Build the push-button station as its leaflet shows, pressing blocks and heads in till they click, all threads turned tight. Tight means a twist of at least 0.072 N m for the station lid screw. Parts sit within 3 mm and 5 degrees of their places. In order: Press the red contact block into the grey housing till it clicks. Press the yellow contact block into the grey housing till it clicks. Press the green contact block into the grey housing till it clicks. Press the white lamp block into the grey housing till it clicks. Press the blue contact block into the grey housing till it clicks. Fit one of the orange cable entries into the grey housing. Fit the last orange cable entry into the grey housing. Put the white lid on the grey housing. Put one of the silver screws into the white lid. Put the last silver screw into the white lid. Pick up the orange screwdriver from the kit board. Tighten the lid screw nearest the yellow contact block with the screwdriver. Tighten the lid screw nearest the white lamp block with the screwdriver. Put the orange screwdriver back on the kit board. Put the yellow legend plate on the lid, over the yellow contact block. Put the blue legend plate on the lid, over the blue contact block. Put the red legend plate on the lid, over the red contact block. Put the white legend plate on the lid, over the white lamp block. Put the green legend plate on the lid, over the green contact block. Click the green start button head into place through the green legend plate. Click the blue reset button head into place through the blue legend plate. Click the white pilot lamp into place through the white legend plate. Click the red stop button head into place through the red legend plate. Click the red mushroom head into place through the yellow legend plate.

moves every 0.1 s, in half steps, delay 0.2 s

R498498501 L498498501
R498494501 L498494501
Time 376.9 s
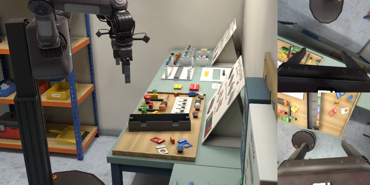C521 R478616585500600500513500401110e401538590 L461632703500600500487500599110e408526754

R497484503e504486501 L498484501e503486497
R497468503e504470499 L497470503e505470497
R498456501e504460499 L497458503e502460499
R496448501e505456506 L497448503e498458499
R497448503e505456506 L498448501e498460499
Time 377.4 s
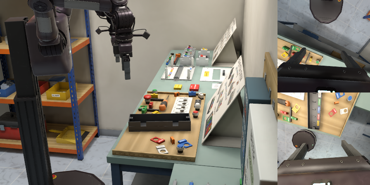C521 R478610585500600500513500401110e401532590 L461626703500600500487500599110e408520754

R497456503e506460502 L498456501e503462497
R498460501e506460500 L498462501e506462495
R498460501e504460499 L498462501e506462495
R498458501e504460501 L498460501e505462497
R498460501e504460499 L498460501e505462497
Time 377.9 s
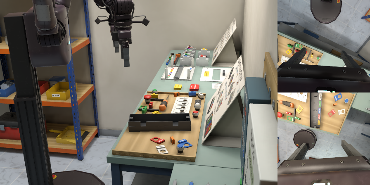C521 R478597585500600500513500401110e401520590 L461613703500600500487500599110e407508754

R497458503e504460499 L498460501e505460497
R495456503e506458502 L497458503e503460497
R498460501e504460499 L497462503e505462497
R498472501e506466493 L498472501e510464495
L498488501
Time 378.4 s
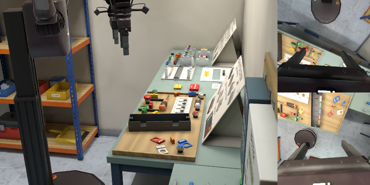C521 R478586585500600500513500401110e401509590 L461602703500600500487500599110e408497754

hold
hold
hold
hold
hold
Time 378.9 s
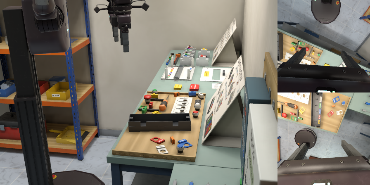C521 R478585585500600500513500401110e401507590 L461601703500600500487500599110e408495754

B501496498
B504490493
B507482488
B510474483
B513466479
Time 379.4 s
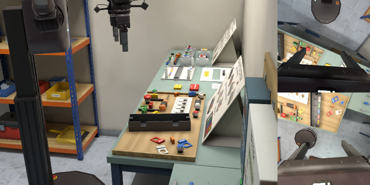C521 R477585578500600500511500401110e402507585 L463601696500600500489500599110e412495749

B515460475
B517455471
B518451468
B519448466
B519446465
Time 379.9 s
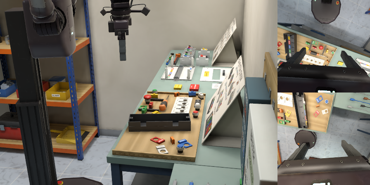C521 R476585543500600500500500400110e401507561 L475601662500600500500500600110e428495723

B520445465
B520445465
B520447466
B518450467
B517453470
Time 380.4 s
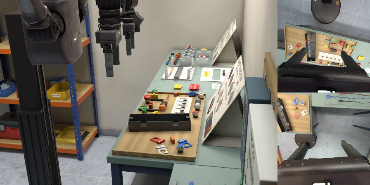C521 R470585504500600500488500401110e397507528 L483601622500600501512499599110e445495686

B516458473
B514464477
B511471480
B508477485
B506485490
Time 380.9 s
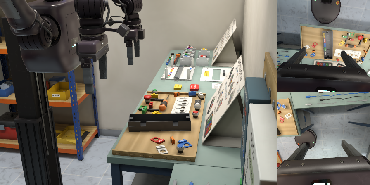C521 R461585472500600501477500403110e391507506 L486601588500600501523499597110e455494658

B503493496
hold
hold
hold
hold
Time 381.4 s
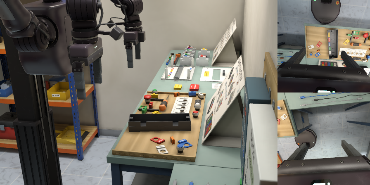C521 R459585470500600500476500403110e390507501 L486601585500600500524500597110e456494652

hold
L501510511500492500460e519508507
L504522528500484500460e538516521
L509538548498474499460e555526534
R499494510 L513552564498464499500e553528538
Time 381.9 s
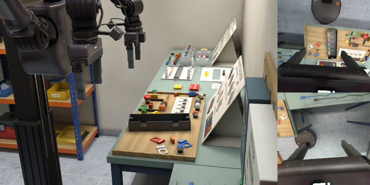C521 R459585469500600501476501403110e390507501 L487603587500600501518499598110e460496654

L515566579500454500460e558538546
L517576586500446500460e564550554
L518580588500444500460e570568566
L518580588501444498460e574590582
L520580591501444498469e565608592
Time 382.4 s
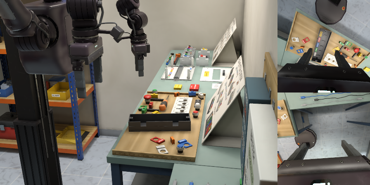C521 R459585469500600500476500403110e390507501 L492624610499600500468500595053e477509670

L519580593500444500500e547616597
L519580593500444500500e527620595
L518580590502442499500e508624594
L518580588501442498500e486610585
L518578588500446500500e470592577
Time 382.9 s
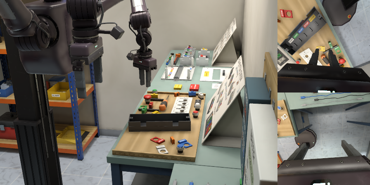C521 R459585470500600500476500403110e390507501 L498647635500600500423500564029e487541697

L518572582500450500500e466574561
L515562571501456498500e469554543
L510548551501466498500e478540527
L505534533501478498500e484534518
L503526518500488500500e494520507
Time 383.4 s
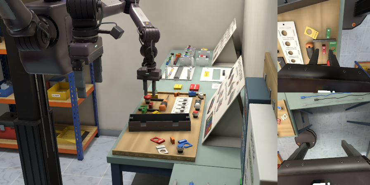C521 R459585470500600500476500403110e390507501 L502663653500600500405500530029e478559713

L500524508500496500500
L499514502
hold
hold
L498498501
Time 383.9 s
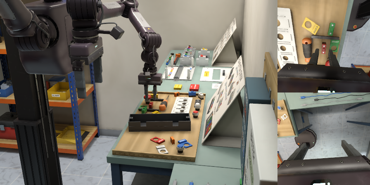C521 R459585470500600500476500403110e390507501 L503668655500600500403500525029e478562714

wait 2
L498498501
hold
L497498503
hold
L498498501
hold
L500508500
L499524502
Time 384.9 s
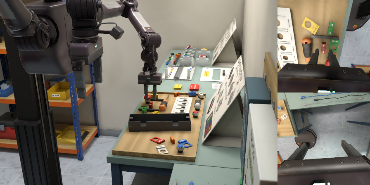C521 R459585470500600500476500403110e390507501 L503668655500600500403500525029e477562715

L499536502
L499538502
L499528502
L498512501
hold
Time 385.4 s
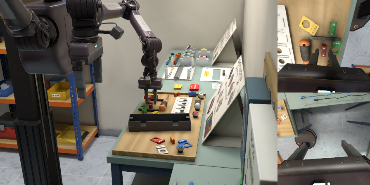C521 R460585470500600500476500403110e390507501 L503676656500600500403499525029e479565712

hold
L498498501500500500471
hold
hold
hold
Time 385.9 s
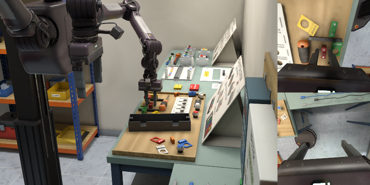C521 R459585470500600500476500403110e390507501 L503677656500600500403500525028e480566712

hold
hold
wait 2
L498484501
L498466501
L500446500
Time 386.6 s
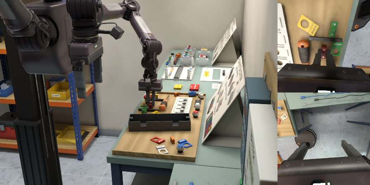C521 R459585470500600500476500403110e390507501 L503675656500600500403500525013e479565713

L499434498
L496442486500498500500
L497458468500496500500
L494476440500494500500e544484454
L493490415500492500500
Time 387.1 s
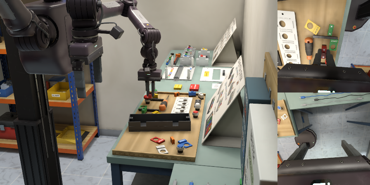C521 R459585470500600500476500403110e390507501 L503661652500600500403500524013e478561714

L493494396500488500500
L490494385498486499500
L488492384498488499500
L488492388500488500500
L490494405500488500500e535500402
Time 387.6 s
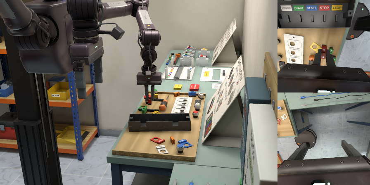C521 R459585469500600500476500403110e390506501 L500659620500600500401500512013e494560691

L492496427498492499500e521498427
L497504451498494499500e512506451
L497512474e507512469
L497522489
L499526498
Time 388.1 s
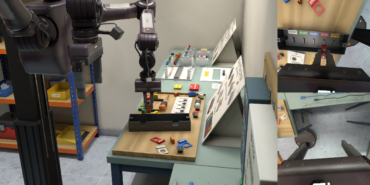C521 R459585469500600500476500403110e390507501 L499660604500600500400500506013e500562673

L499516502
L499504502
hold
L497500503
hold
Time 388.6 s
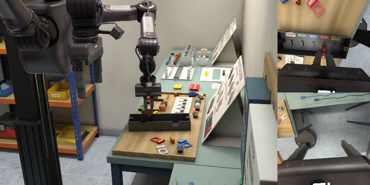C521 R459585469500600500476500403110e390507501 L499664604500600500400500506013e500564671

hold
L499498504
L498498506
hold
hold
hold
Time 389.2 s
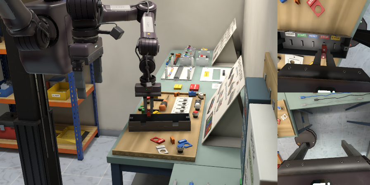C521 R459585469500600500476500403110e390507501 L499664605500600500400500506013e500564672

L498516499
L498534499501500498500
L498542501
L498542501
L499538502
L499532502
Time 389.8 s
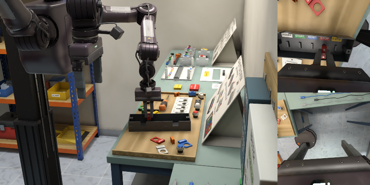C521 R459585469500600500476500403110e390507501 L499671604500600501400500506013e500569670

L499528502
L497528503
L499530504
L499528504
L497518503
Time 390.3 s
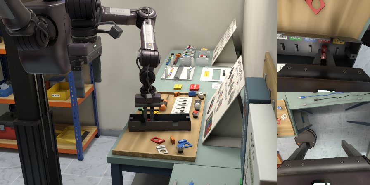C521 R458585470500600500476500403110e390506501 L499676604501600500400501506013e500571669

L497506503
L497498503
L497494503
L498492501
hold
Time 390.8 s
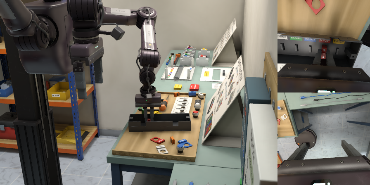C521 R460585469500600500476500403110e390507501 L499676604501600500400501506013e500571669

hold
hold
hold
L499502502
L499506504500500500510
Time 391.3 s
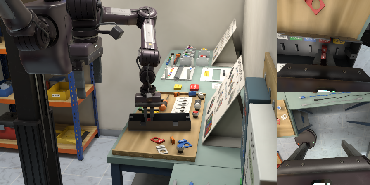C521 R459585469500600500476500403110e390507501 L499675604500600500400500506013e500570669

L497504503500500500506
hold
hold
L499498502
L499484502
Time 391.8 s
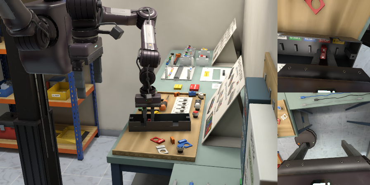C521 R459585469500600500476500403110e390507501 L499676604500600500400500506019e500571669

L499466504498500499509
L498450508498498499500
R497498503 L499444516500494500500
L503462540500480500500
L505484568500464500500
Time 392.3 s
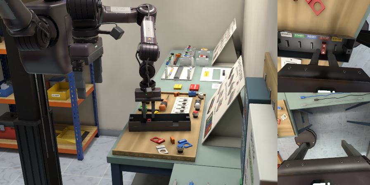C521 R459585469500600500476500403110e390507501 L499666606500600500400500504028e500566673

L509496598500448500500
L513500620500438500500
L513502629500434500500e447496605
L510502630500434500500e436496600
L511500628500432500500e427496595
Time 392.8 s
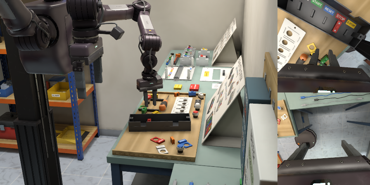C521 R460585470500600500476500403110e390507501 L502664633500600500410500456028e490565699

L511502628502432501500
L513502629502432501500
L513502629500434500500
L511500620500440500500
L509502605500446500500
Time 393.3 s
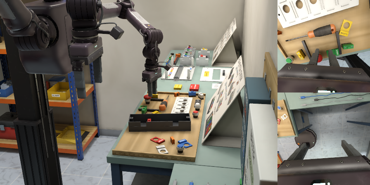C521 R459585470500600500476500403110e390507501 L506665668500600500456500410028e467565722

L507504577500458500500
L505504549502472501500
L503510526502484499500
L501516513
L498512506
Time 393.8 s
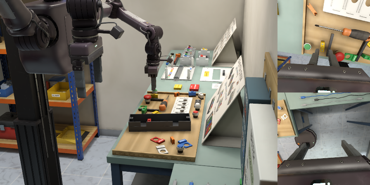C521 R459585470500600500476500403110e390507501 L509667687500600500489500401028e457565728

hold
hold
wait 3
L499498498
L499498496
hold
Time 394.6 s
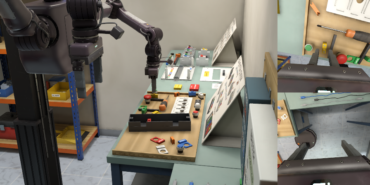C521 R459585470500600500476500403110e390507501 L509668687500600501490501401028e457565728

hold
hold
L496516501
L496532501498500501500
L498538501
L498534501
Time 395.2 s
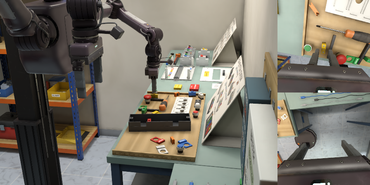C521 R459585470500600500476500403110e390507501 L508671687500600500489500401028e458566727

L498520501
hold
hold
L498498501501500498471
hold
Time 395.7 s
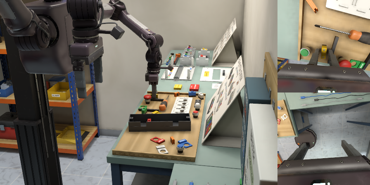C521 R460585470500600500476500403110e390507501 L508677687499600500489500401028e460567727

hold
hold
hold
hold
hold
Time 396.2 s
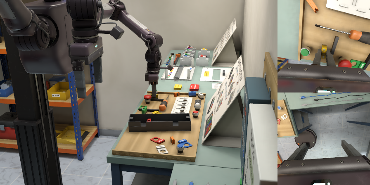C521 R460585470500600500476500403110e390507501 L509677687500600500489500401013e460567727

hold
L498480499
L498460499
L498442499
L495434494
L494450484500504500500
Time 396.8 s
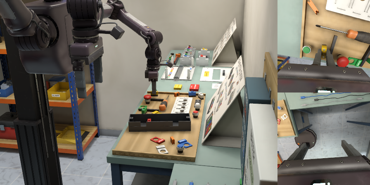C521 R459585470500600500476500403110e390507501 L508667687500600500489500401013e457565728

L492472471499512502500
L486488448499528502500
L480494426500544500500e543496481
L473494399500556500500e564494466
L470492379500564500500e582492455
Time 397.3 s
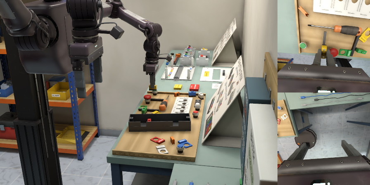C521 R460585470500600500476500403110e390507501 L505662676500600500469500405013e460564727

L466492374500568500500e589494436
L464492371500570500500
L464494371498568499500
L464494371498568499500
L464492371500568500500e580496380
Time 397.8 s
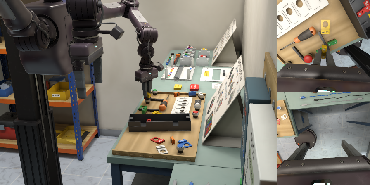C521 R460585469500600500476500403110e390507501 L496660637500600500415500448013e484563708

L467492376499566502500e566494373
L471494392498558501500
L474496411498548499500e530492404
L483502443498532499500e517484428
L489510472500518500500e509488455
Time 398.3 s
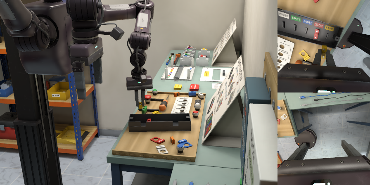C521 R459585469500600500476500403110e390507501 L488658609500600500400500497013e499562677

L495520490500508500500e505502476
L499528498
L499520502
L500506500498500499500
hold
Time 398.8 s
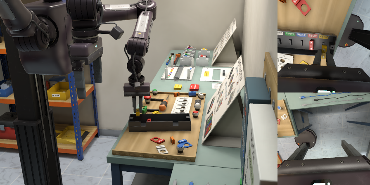C521 R459585470500600500476500403110e390507501 L487664605499600501400499505013e501562670

L497498503
L497500503
L499516504
L501532504
L501540504501502498500
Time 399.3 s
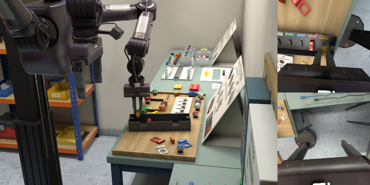C521 R459585469500600500476500403110e390507501 L487665605500600500400500505013e501563670

L501542504
L499538502
L498532501
L497526503
L499526504
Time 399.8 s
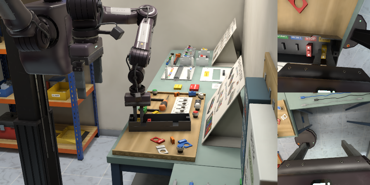C521 R459585469500600500476500403110e390507501 L488676605500600500400500506013e501569668

L497528503
L497526503
L497516503
L496504505
L497498503
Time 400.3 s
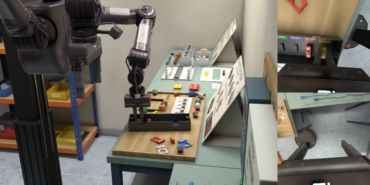C521 R459585469500600500476500403110e390507501 L488676605501600500400501506013e501569668

L497492503
L497490503
hold
hold
hold
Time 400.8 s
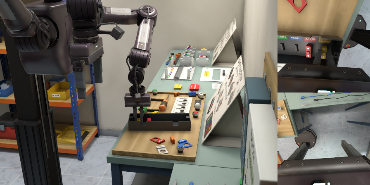C521 R459585469500600500476500403110e390507501 L487675605499600500400499506013e501569668

L499502502
L499506502501500498510
L499504502500500500506
hold
hold
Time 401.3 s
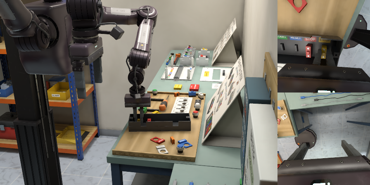C521 R459585469500600500476500403110e390507501 L488676605500600500400500506014e501569668

L497498503
L497486503
L499470504
L500454506
L499446510500500500509
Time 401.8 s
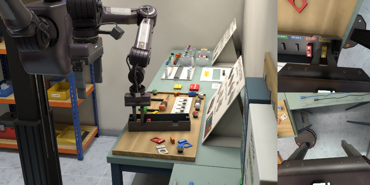C521 R459585469500600500476500403110e390507501 L488671605500600500400500506019e501568669

L504460530500506500500
L509480555500514500500e490476549
L514494583500520500500e481480574
L516502603500524500500e470486591
L516504604500524500500e463488593
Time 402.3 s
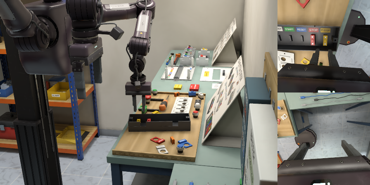C521 R459585469500600500476500403110e390507501 L490664616500600501401500516028e498561681

L515502594500522500500e460490582
L511504572500518500500
L506508550500514500500e473512544
L504512528e485518525
L502518515e493516510
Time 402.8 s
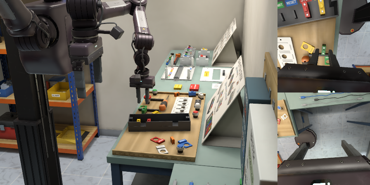C521 R459585470500600500476500403110e390507501 L494665638500600500406500534028e488559702

L500512506e499514502
hold
hold
hold
hold
hold
